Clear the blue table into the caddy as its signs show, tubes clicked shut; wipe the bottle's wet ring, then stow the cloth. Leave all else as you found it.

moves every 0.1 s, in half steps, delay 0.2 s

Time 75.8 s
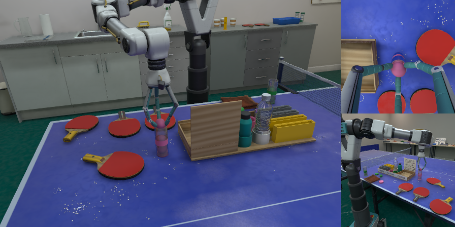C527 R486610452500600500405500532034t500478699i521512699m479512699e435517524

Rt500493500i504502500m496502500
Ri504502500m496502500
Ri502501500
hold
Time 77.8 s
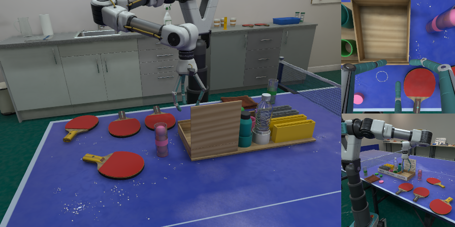C527 R516614495500600500405500532066t500461699i534520699m466520699e436519524

R574534616
R574534616
R572536617e558554480
R572536617
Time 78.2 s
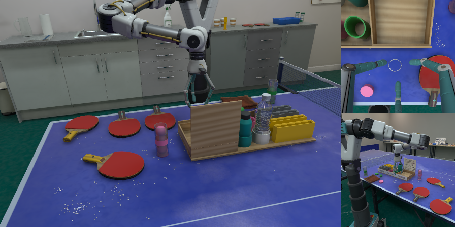C527 R528619514500600500405500532066t500461699i534520699m466520699e444528521

R570536616
R570538616
R568540612
R562540602
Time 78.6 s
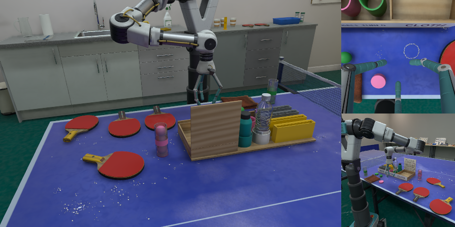C527 R538625530500600500405500532066t500461699i534520699m466520699e452535518

R552540587
R536538562
R520534537
R508522518
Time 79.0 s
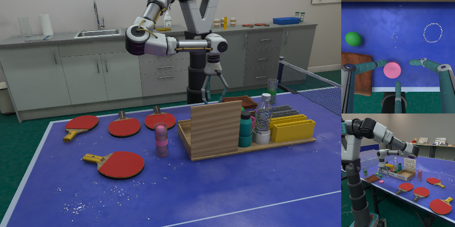C527 R548632547500600500405500532066t500461699i534520699m466520699e466548518

hold
hold
R501500503
hold
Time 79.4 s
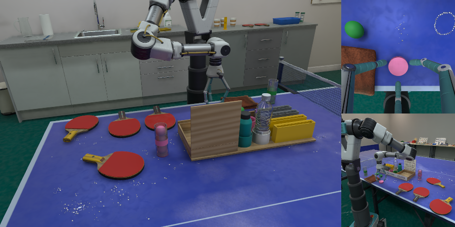C527 R551636552500600500405500532066t500461699i534520699m466520699e470552519

hold
hold
R501508503
R500520500
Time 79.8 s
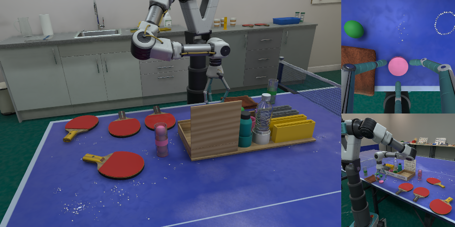C527 R551637552500600500405500532066t500461699i534520699m466520699e469552519

R500528500
R500526500t500503500i498499500m502499500
R502518501t500508500i493496500m507496500
R501510503t500512500i490494500m510494500
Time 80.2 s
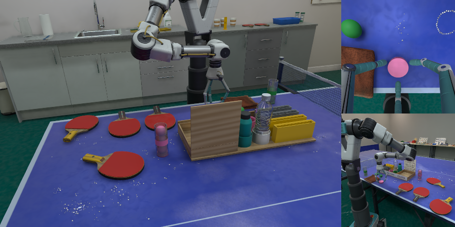C527 R551639552500600501405500532066t500461699i534520699m466520699e469553520

Rt500505499i494496499m506496499
Rt500517495i478487493m522487493
R501500503t500532489i460477483m540477483
Rt500541485i450472476m550472476
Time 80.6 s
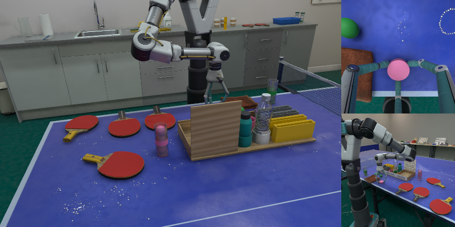C527 R551642552500600500405500532052t500468699i529516699m472516699e469554521

Rt500539486
Rt500537487i450471476m549471476
Rt500536487
hold
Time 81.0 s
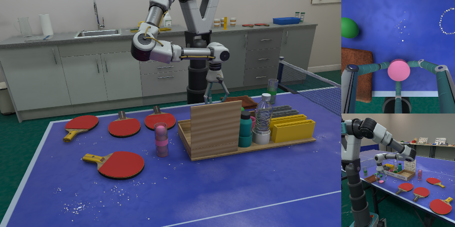C527 R551642552500600500405500532048t500472697i527516699m473516699e469554521

hold
R501484503
R500470500
R493456492
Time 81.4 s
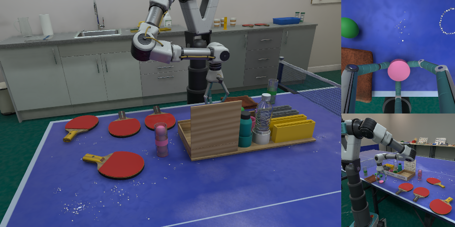C527 R551642552500600500405500532048t500472697i527516699m473516699e469554521

R485450478
R469448453
R454446430m550472476
R442448407
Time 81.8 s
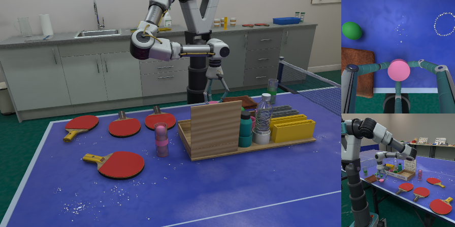C527 R550636549500600500405500532048t500472697i527516699m473516699e466549519

R433448395e410412500
R428452388
R426452387
R425456386
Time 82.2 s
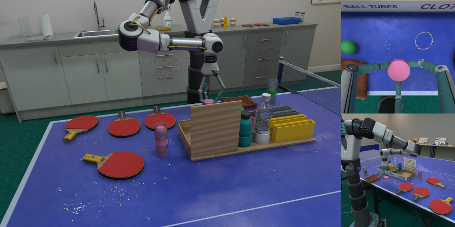C527 R541628537500600500405500532048t500472697i527516699m473516699e456540518

R425456386t500535488i449472475
R423456385
R423456385
R422458387
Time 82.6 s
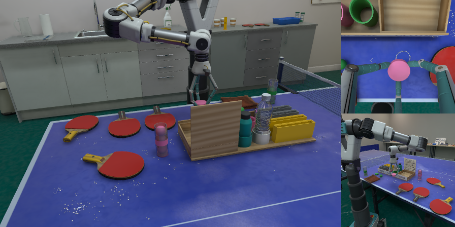C527 R527620515500600501405500532048t500472697i527516699m473516699e441525522

R422458387
R422458387
R422460387
R421462388
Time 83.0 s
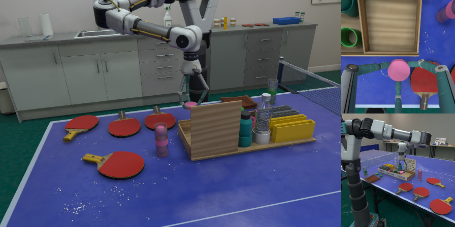C527 R515614496500600501405500532048t500472697i527517699m473516699e434517526

R418464389497500501500m551472475
R418466389
R418472389
R423482396
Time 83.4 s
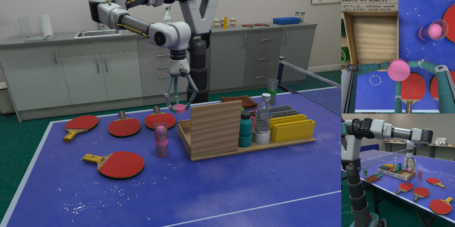C527 R503609479500600501405500532048t500472697i527517699m473516699e431514527

R432492409
R449502432
R466508455
R483508477
